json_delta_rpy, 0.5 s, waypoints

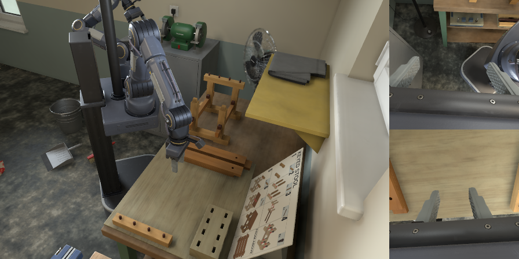R 117 -615 187, 0 0 -100, -66 -75 0, 47. L 190 382 376, 43 -44 -79, -71 -70 0, 110. Base. Camera -101 -1291 928, 30 72 -62, 94 -34 5

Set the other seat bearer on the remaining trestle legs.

{"right": {"position": {"x": -147.7, "y": -105.8, "z": -93.0}, "rotation": {"roll": -0.2, "pitch": 0.2, "yaw": 0.0}}, "left": {"position": {"x": -0.4, "y": -0.5, "z": 0.3}}}
